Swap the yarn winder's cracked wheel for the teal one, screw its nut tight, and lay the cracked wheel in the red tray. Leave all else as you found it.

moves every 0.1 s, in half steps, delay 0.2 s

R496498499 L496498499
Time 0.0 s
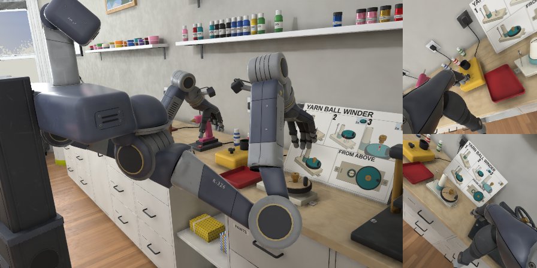C515 R549569446500600500568500574096t515488623i521606624m504606625r487607622l472604602e528582385 L504582551500600500432500426096t515512623i521394624m504394625r487393622l472396602e444594519

hold
Ri501500500r500489501l500498501
Ri502500500m501500500r500458494l502476507
Rm502500500r502436467l506446496
Rm502500500r503448447l507439468
Ri501500500r502476456l504462454
Rl502488463
Rl500500483
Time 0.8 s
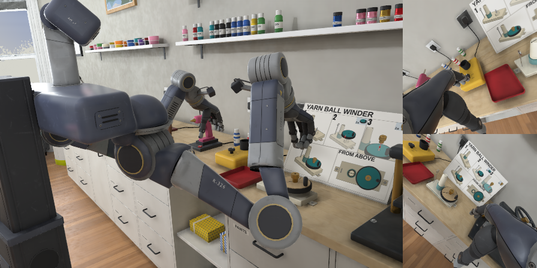C515 R549569446500600500568500574096t515488623i523606624m506606625r490540581l478542587e528582385 L504581551500600500432500426096t515512623i521394624m504394625r487393622l472396602e444594519

Rr500501495l501500495
Rr500501496 Lt500501499i500498499
Rl500500499 Lt500508497i500491496m500495498r500498499
Rl500500499 Lt499515492i500484491m500490494r500492495l499495497
Lt501520487i500478485m500481487r500485490l499489492
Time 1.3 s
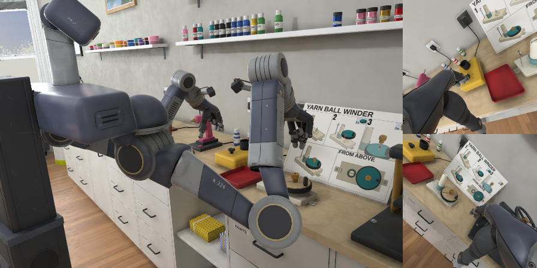C515 R549569446500600500568500574096t515488623i524605624m506606625r490540567l479539560e528582385 L504581551500600500432500426096t515512623i521394624m504394625r487393622l472396602e444594519

Lt501517486m500481486r500483488l498482484
Lt500510491i500490490l499487487
Lt499506494i500495494m500493494r500492494
Lr500494495l499496495
Lm500499499l499497496
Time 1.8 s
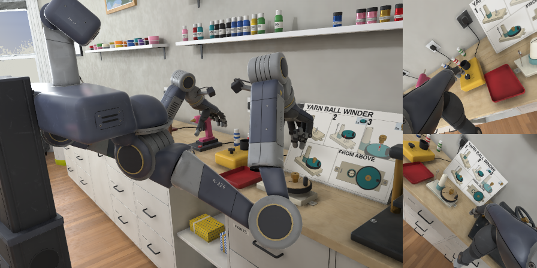C515 R549569446500600500568500574096t515488623i524605624m506606625r490540566l479539560e528582385 L504581551500600500432500426096t515536607i521372609m504371610r487374609l470379589e444594519

R498496500 L498496500l499495494
R498488500e500490502 L498490500l499497496e500490500
R496480501e500482502 L496480499l499497496e500480500
R496472501e500472500 L496472499e498472500
R496462499e500464500 L496464501e500464500
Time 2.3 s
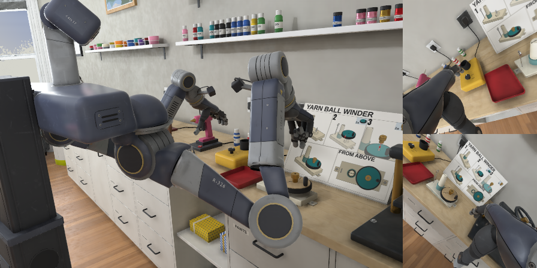C515 R550567446500600500568500574096t515488623i524605624m506606625r490540566l479539560e528579385 L504580551500600500432500426096t515536606i521370607m504369608r487369605l470376584e444592519

R496454499e502456502 L496454501e502456500
R496448499e506452503 L496448499e504452503
R496450499e506452503 L498450500e504454503
R496456499e502458502 L498458500e502458500
R498458500e500460502 L496460499e500460500
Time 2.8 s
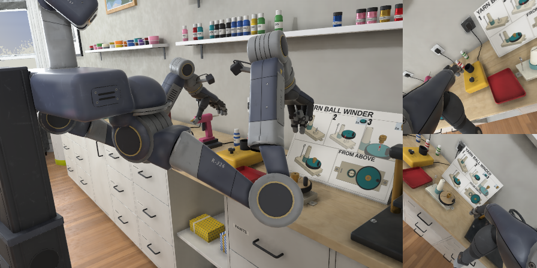C515 R549555446500600500568500574096t515488623i524605624m506606625r490540566l479539560e529567385 L504568551500600500432500426096t515536606i521370607m504369608r487369605l469375583e445580520

R498458500e500460502 L496460499e500460500
R496458501e500460500 L496458499e500460500
R496460501e500462500 L496460499e500460500
R496462499e498464500 L496462501e500462500
R496460499e500462502 L498460502e500460500
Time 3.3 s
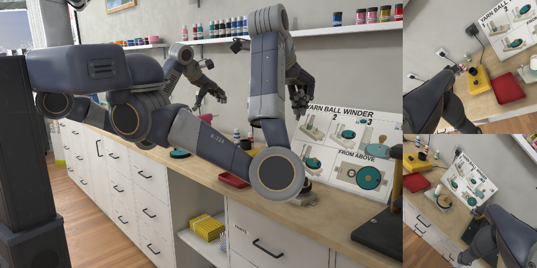C515 R549544446500600500568500574096t515488623i524605624m506606625r490540566l479539560e529556385 L504557551500600500432500426096t515536606i521370607m504369608r487369605l469375583e445568520

R496456499e502458502 L498456500e502456500
R496458499e500460502 L496458499e500460500
R496458499e500460500 L496458499e500460500
R496460499e500460500 L496460499e500460500
R496458499e502460502 L496460499e500460500
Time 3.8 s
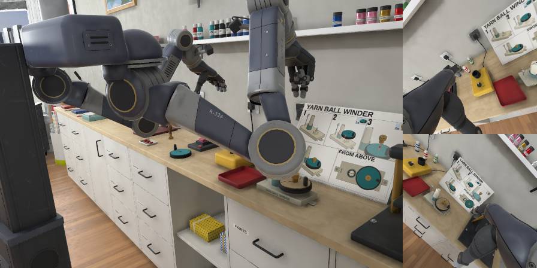C515 R549534446500600500568500574096t515488623i524605624m506606625r490540566l479539560e529547385 L504547551500600500432500426096t515536606i521370607m504369608r487369605l469375583e445559520

R496460501e500462502 L496462499e500462500
R498460502e500462502 L496462499e500462500
R496458499e500460502 L496458499e500460500
R496456499e500460500 L496456501e500456500
R496456499e500458500 L496456501e500456500
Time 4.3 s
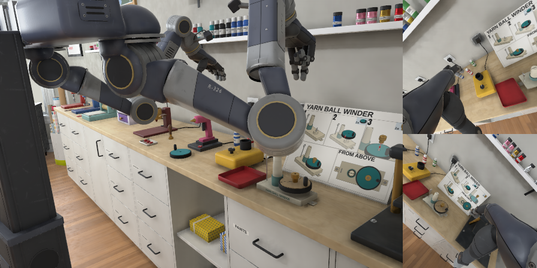C515 R550522446500600500568500574096t515488623i524605624m506606625r490540566l479539560e529534385 L504535551500600500432500426096t515536606i521370607m504369608r487369605l469375583e445546519

R496458499e500460500 L496458499e500458500
R496458499e500460502 L496458499e500458500
R496462501e498462502 L498462500e498460500
R496468501e496468499 L498468500e496466497
R496476499e496478499 L496478499e496476499
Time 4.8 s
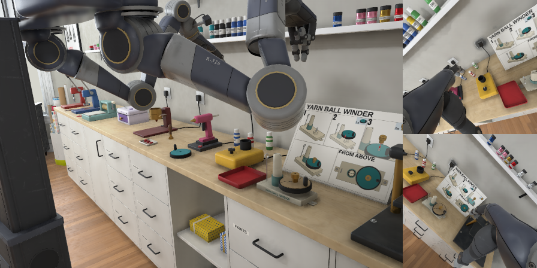C515 R550510446500600500568500574096t515488623i524605624m506606625r490540566l479539560e528522385 L504523551500600500432500426096t515536606i521370607m504369608r487369605l469375583e445535519

R496486499 L496486499e498488500
L496494501
hold
hold
hold
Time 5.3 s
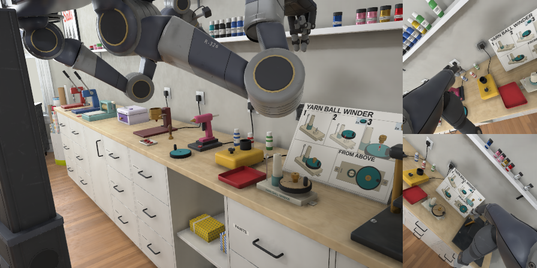C515 R549506446500600500568500574096t515488623i524605624m506606625r490540566l479539560e528519385 L504519551500600500432500426096t515536606i521370607m504369608r487369605l469375583e444531519

hold
B502499499
B509497498
B519493495
B529489492
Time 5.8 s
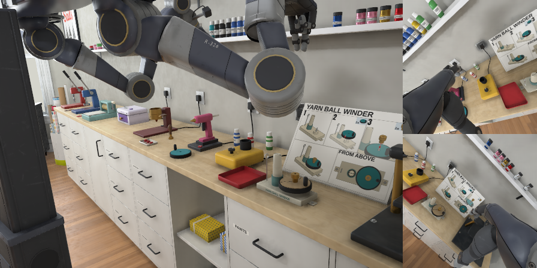C515 R550506446500600500568500573096t515488623i524605624m506606625r490540566l479539560e529519386 L505519551500600500432500427096t515536606i521370607m504369608r487369605l469375583e446531520

B537486490
B543484489
B547482487
B548482487
B546483488
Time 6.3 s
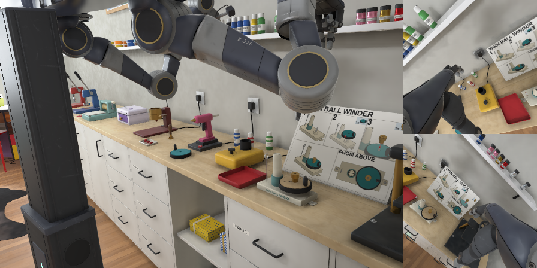C515 R572506451500600500571500571096t515488623i524605624m506606625r490540566l479539560e547519391 L530519558500600500429500429096t515536606i521370607m504369608r487369605l469375583e469531528

B541484489
B535486490
B527490492
B518494495
B508497498
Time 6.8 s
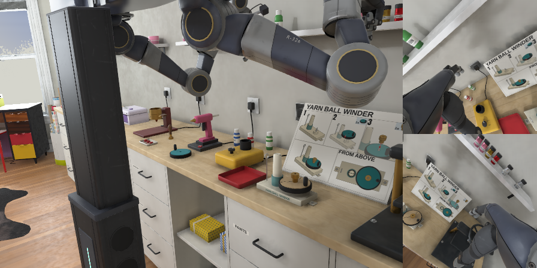C515 R592506455500600500573500568096t515488623i524605624m506606625r490540566l479539560e563519395 L554519563500600500427500432096t515536606i521370607m504369608r487369605l469375583e490531535

hold
hold
hold
hold
hold
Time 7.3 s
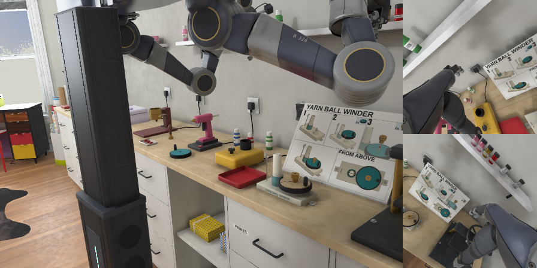C515 R593506454500600500574500567096t515488623i524605624m506606625r490540566l479539560e567519396 L556519563500600500426500432096t515536606i521370607m504369608r487369605l469375583e495531537

hold
hold
hold
hold
R491508506500504500500t500503501i500494501m500497500e496500491 L489512496500502500500t500497503i500503503m500504503r500503503l501502503
